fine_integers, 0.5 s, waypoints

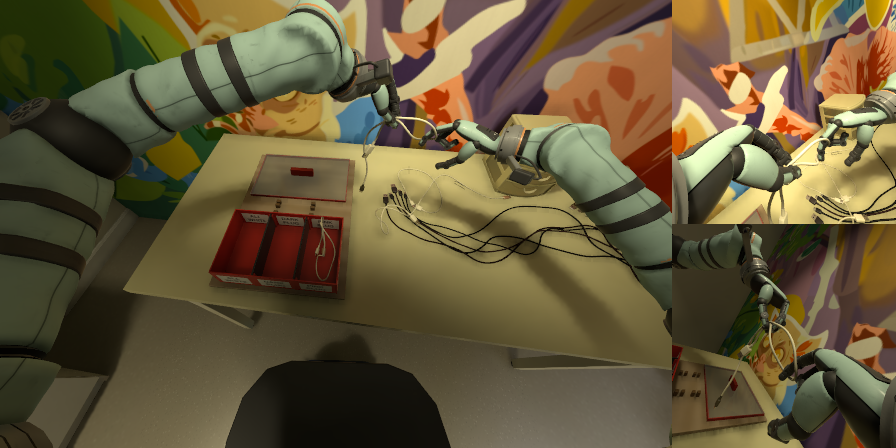R 574 -185 212, 14 62 -77, 67 51 54, 29, tips 1 11 103, 18 69 105, 5 38 53. L 578 -90 282, -8 -48 -87, -92 38 -12, 0, tips 18 -35 104, 18 -44 104, 3 -43 102. Base. Head 2 44. Camera 188 1 532, 55 2 -84, 3 -100 -1
57400,-18515,21204,-10993,-26322,-10113,2945,110,1114,10277,1753,6865,10501,550,3773,5281,57841,-8997,28232,14991,-23081,5251,0,1829,-3518,10390,1777,-4402,10433,328,-4255,10238,0,0,0,281,7683

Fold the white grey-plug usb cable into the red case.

57618,-21060,20232,-11135,-26996,-9415,3129,1256,961,9119,1273,6869,9299,550,3673,6281,55652,-5409,28207,13402,-24237,4856,0,1818,-3686,10338,1753,-4132,10330,329,-4238,10227,5,12,-1,256,7659
